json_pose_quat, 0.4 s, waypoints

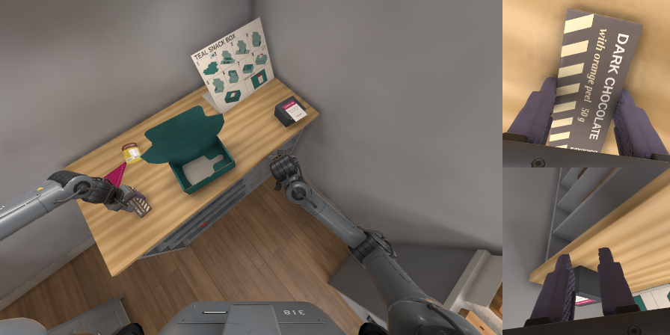R 512 -125 125, 54 -12 -83, 4 99 -12, 26. L 346 521 15, 0 0 -100, -75 67 0, 56. Base. Head 0 69. Camera 216 0 776, 36 0 -93, 0 -100 0
{"right": {"position": [0.512, -0.125, 0.125], "rotation": [0.282, 0.003, 0.957, -0.063], "gripper": 0.026}, "left": {"position": [0.346, 0.521, 0.015], "rotation": [0.002, -0.409, 0.913, 0.002], "gripper": 0.056}, "base": [0.000, 0.000, 0.000], "head": [-0.001, 1.200]}

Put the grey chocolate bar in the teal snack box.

{"left": {"position": [0.353, 0.511, 0.109], "rotation": [0.004, -0.380, 0.925, 0.001], "gripper": 0.051}}
